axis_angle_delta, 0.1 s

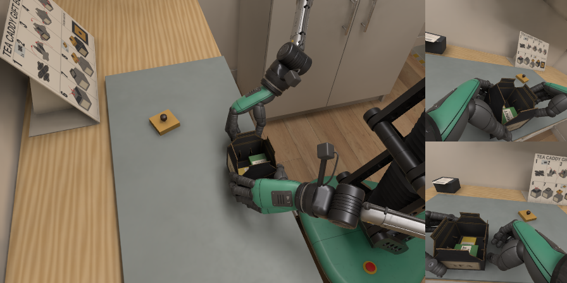R 509 -65 67, 14 48 -86, 96 -28 0, 19, tips 16 28 125, 21 62 125, 4 62 125, -12 63 122, -27 64 109. L 517 34 74, -1 -83 -56, -100 1 0, 93, tips 15 9 124, 21 -100 125, 4 -98 125, -12 -98 122, -28 -93 108. Base. Camera 712 455 742, -14 -62 -77, -97 25 -2

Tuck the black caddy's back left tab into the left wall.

right position: -0.8 -2.1 3.1; rotation: -0.80 0.16 0.58 5.1; gripper: 2.6; thumb: 0.0 -0.3 -0.1; index: 0.0 0.3 0.0; middle: 0.0 0.2 0.0; ring: 0.0 0.3 0.0; little: 0.0 0.2 0.0
left position: -0.1 -0.1 -0.4; rotation: 0.40 0.91 0.10 0.5; gripper: 7.8; thumb: -0.2 -1.6 0.3; index: -0.1 1.0 0.2; middle: -0.1 0.9 0.0; ring: 0.0 0.2 0.0; little: 0.0 0.0 0.0
base: 0.0 0.0 0.0
